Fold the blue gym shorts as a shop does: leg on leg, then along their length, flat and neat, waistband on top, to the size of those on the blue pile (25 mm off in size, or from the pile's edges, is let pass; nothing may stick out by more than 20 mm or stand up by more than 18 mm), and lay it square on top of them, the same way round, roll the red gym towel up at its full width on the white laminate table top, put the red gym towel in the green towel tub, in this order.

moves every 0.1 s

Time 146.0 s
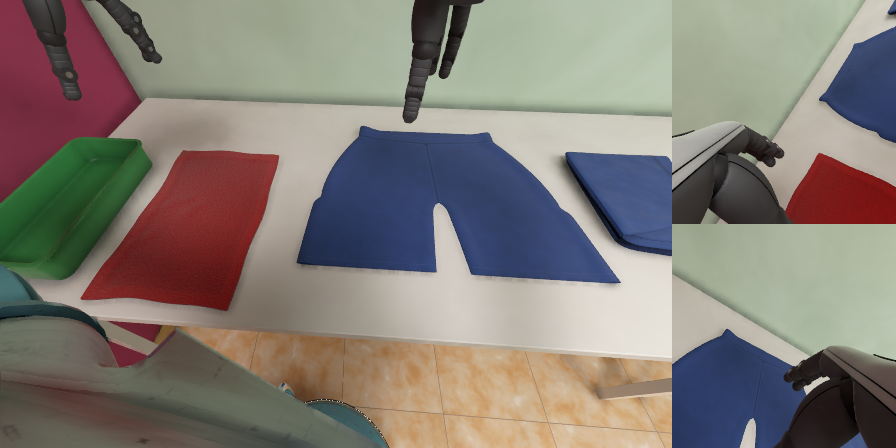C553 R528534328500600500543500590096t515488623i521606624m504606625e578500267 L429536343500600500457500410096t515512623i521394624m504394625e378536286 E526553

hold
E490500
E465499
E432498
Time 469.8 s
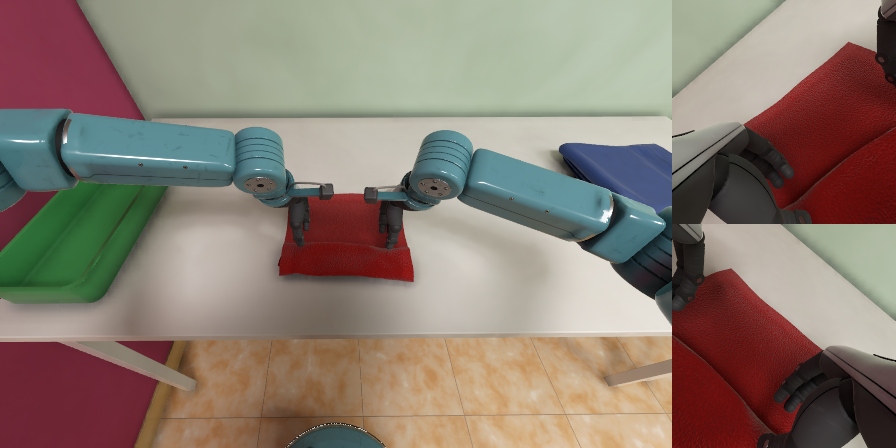C550 R528604333491597477500523597037t515521624i521573625m504573625e599560290 L484604334509597477501477403037t515479624i521427625m504427625e414532298 E500550

R500495491516500500500t501495500i500504500m500504500 L500494491516500500500t500504500i500496500m500496500
R500496491516500500500t501498500i500502500m500502500 L500497490516500500500i500498500m500498500
R500499489516500500500t500497500i500503500m500503500 L500499489516500500500t501503500i500497500m500497500e497501499
R500501487516500500500i500502500m500502500 L500501487515500500500m500498500
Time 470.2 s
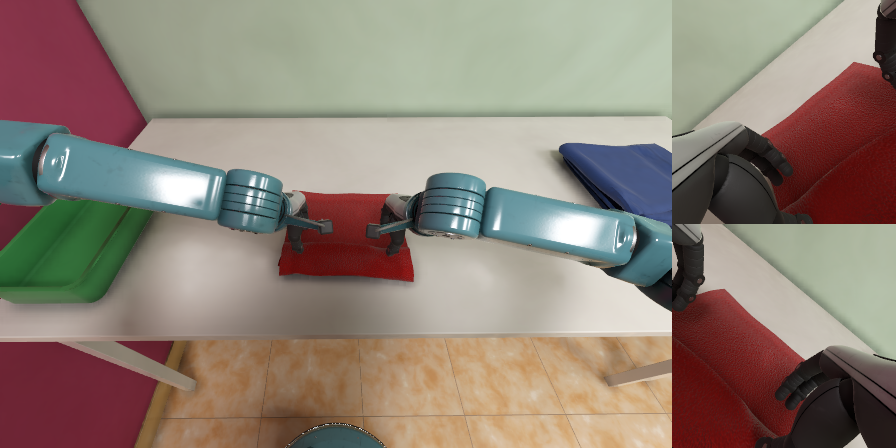C550 R528603329491600501500499600043t515518624i521576625m504576625e603561287 L484603331509600501501501400044t515483624i521424625m504424625e411532297 E500550

R500502486515500500500t500497500i500502500m500502500 L500501486515500500500t500502500i500498500m500498500
R500502485515500500500i500502500m500502500 L500502485515500500500t500502500i500498500m500498500
R500502486515500500500 L501502486515500500500
R500503488515500500500 L501503488515500500500
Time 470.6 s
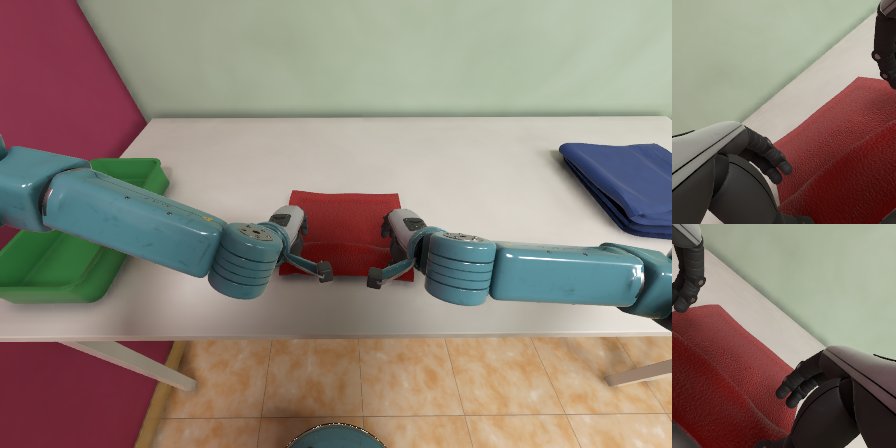C550 R528604324491597523500477597047t515516624i521578625m504578625e606566283 L484604326509597523501523403048t515484624i521422625m504422625e411536297 E500550

R500504492512500500500e501507494 L500504493512500501500
R500505496508500500500e500505496 L500505496508500501500
R500506498505500500500 L500507498506500500500
R500509498504500500500 L500509498505500500500e505506502
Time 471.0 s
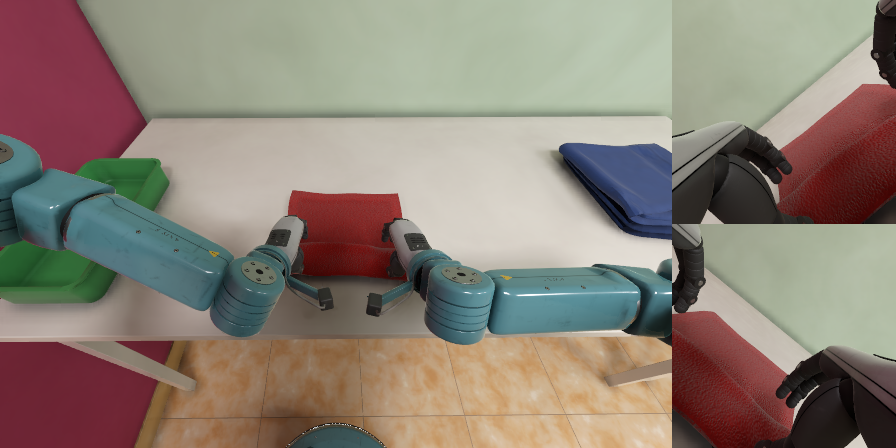C550 R528606322491593534500466594048t515516624i521578625m504578625e606569280 L484606324509594534501534406048t515485624i521422625m504422625e414541298 E500550

R500511499504500500500 L500511499504500500500
R500512499505500500500 L500512499504500500500
R500514499504500500500 L500514498504500500500
R500514499504500500500 L500514499504500500500
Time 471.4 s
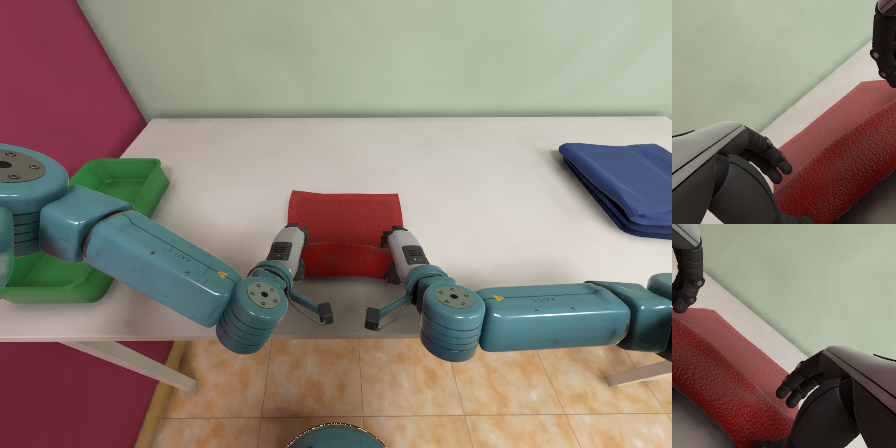C550 R528611322491591540500460592048t515516624i521578625m504578625e606573278 L484611324509591540500540408048t515485624i521422625m504422625e416546298 E500550

R500509499 L500509500
hold
Rt500498501 L500502500
Rt500497501 Lt500502501
Rt500496501i500501500m500501500 L500501500t500503501i500499500m500499500
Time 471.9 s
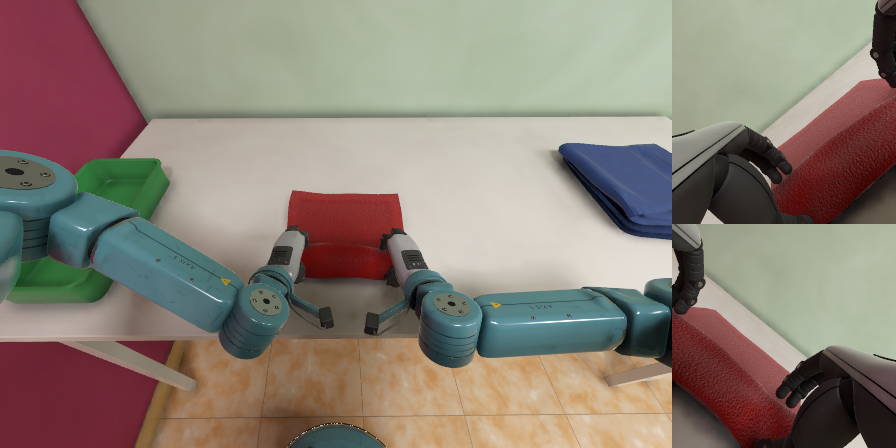C550 R528612322490591541500458591046t515517624i521578625m504578625e606574277 L484613324509591541501541409047t515483624i521422625m504422625e417548298 E500550

R500499500499500499500 L500497500
R500495500498500499500t501495500 L500494500499500500500t500504500
R500493500498500500500 L500492498498500500500t500504500
R500492499498500500500 L500493497498500500500t500501500
